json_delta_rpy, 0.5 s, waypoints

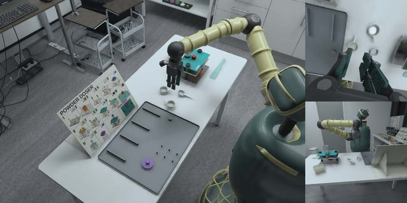R 635 -125 178, 1 -1 -100, -7 -100 0, 30. Base. Camera 160 798 1185, 37 -55 -75, -84 -55 -1

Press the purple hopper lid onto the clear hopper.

{"arm": {"position": {"x": -43.5, "y": 182.2, "z": -50.4}, "rotation": {"roll": 0.5, "pitch": 0.0, "yaw": 0.0}}, "base": {"forward": -0.2, "left": 0.1, "turn_left": 0.0}}
